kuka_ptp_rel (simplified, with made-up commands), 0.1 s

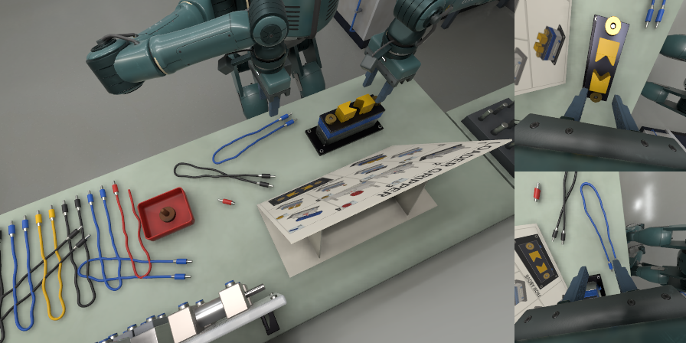R joints 107 58 -80 128 -68 103 -18, 326 -210 163, 1 0 -100, -100 -1 -1, 45. L joints 104 24 -84 105 105 -98 -7, 390 46 149, 0 0 -100, -100 0 0, 45. Torso joints 242. Base. Camera 693 -379 667, -39 13 -91, 40 92 -4

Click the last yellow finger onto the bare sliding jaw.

L: PTP_REL {A1 0.19, A2 4.16, A3 0.65, A4 3.59, A5 0.85, A6 -0.60, A7 -0.35}
